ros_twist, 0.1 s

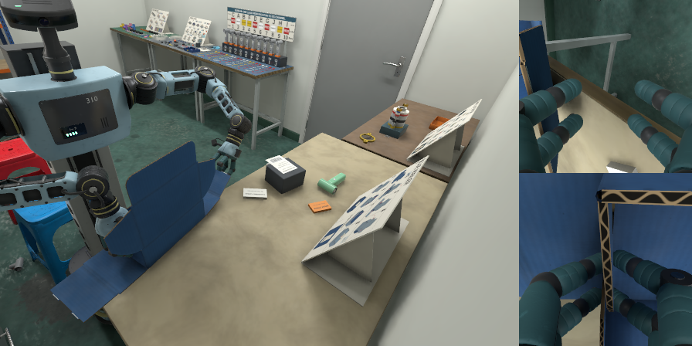R 490 -98 833, 24 5 -97, -19 98 0, 0, tips 17 -2 129, 19 13 131, -19 6 126, -19 -9 127. L 405 313 840, 11 -65 -75, -13 74 -66, 43, tips 19 32 125, 19 -28 127, -19 -29 128, -19 29 128. Base. Camera 1045 -247 1460, -50 64 -58, 75 65 7

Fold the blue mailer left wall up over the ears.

right_twist: {linear: {x: 0.000, y: 0.000, z: 0.000}, angular: {x: 0.00, y: 0.00, z: 0.00}}
right_gripper: {position: 0.000}
right_thumb: {thumb_x: 0.000, thumb_y: 0.000, thumb_z: 0.000}
right_index: {index_x: 0.000, index_y: 0.000, index_z: 0.000}
right_middle: {middle_x: 0.000, middle_y: 0.000, middle_z: 0.000}
right_ring: {ring_x: 0.000, ring_y: 0.000, ring_z: 0.000}
left_twist: {linear: {x: 0.016, y: -0.092, z: 0.117}, angular: {x: 0.29, y: 0.05, z: -0.02}}
left_gripper: {position: 0.036}
left_thumb: {thumb_x: 0.000, thumb_y: 0.076, thumb_z: 0.007}
left_index: {index_x: 0.000, index_y: -0.125, index_z: 0.003}
left_middle: {middle_x: 0.000, middle_y: -0.116, middle_z: 0.004}
left_ring: {ring_x: 0.000, ring_y: 0.118, ring_z: -0.002}
cmd_vel: {linear: {x: 0.000, y: 0.000}, angular: {z: 0.00}}
